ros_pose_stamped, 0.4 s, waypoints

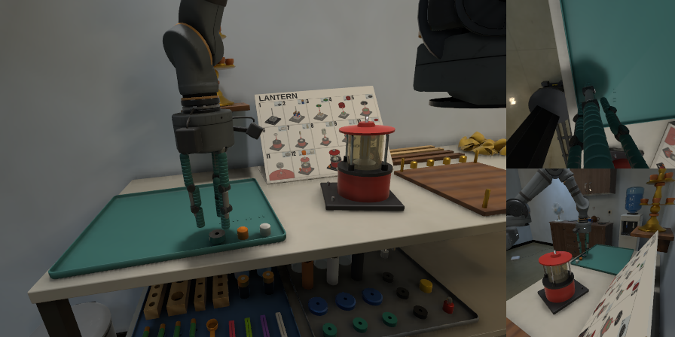R 570 13 56, 0 0 -100, 99 -15 0, 41. Base. Camera 254 328 286, 55 -78 -30, -83 -55 -7
pose: {position: {x: 0.5702, y: 0.0132, z: 0.0563}, orientation: {x: 0.757, y: 0.654, z: 0.001, w: 0.001}}
gripper: {position: 0.0414}
base: {forward: 0.0000, left: 0.0000, turn_left: 0.000}

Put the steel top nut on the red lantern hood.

pose: {position: {x: 0.5691, y: 0.0154, z: 0.0221}, orientation: {x: 0.754, y: 0.657, z: 0.002, w: 0.001}}
